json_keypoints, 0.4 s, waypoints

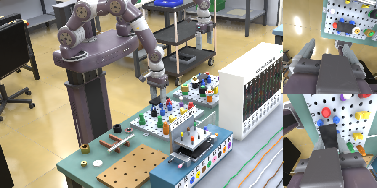R 439 -27 92, 0 -3 -100, 100 0 0, 46. L 403 424 215, 0 0 -100, 0 -100 0, 94. Base. Camera 1440 -1141 892, -63 63 -46, 74 67 -10
{"right": {"points": [439.5, -22.6, 212.2, 405.8, -26.6, 92.4, 472.1, -26.7, 92.1]}, "left": {"points": [403.5, 424.2, 335.3, 403.3, 367.0, 215.4, 403.3, 481.0, 215.3]}, "base": [0.0, 0.0, 0.000]}

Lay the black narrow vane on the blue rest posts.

{"right": {"points": [441.9, -6.3, 198.5, 410.0, -10.5, 78.7, 473.0, -10.7, 78.5]}, "left": {"points": [403.7, 423.7, 335.4, 403.4, 366.7, 215.4, 403.4, 480.7, 215.3]}, "base": [0.2, -0.2, 0.000]}
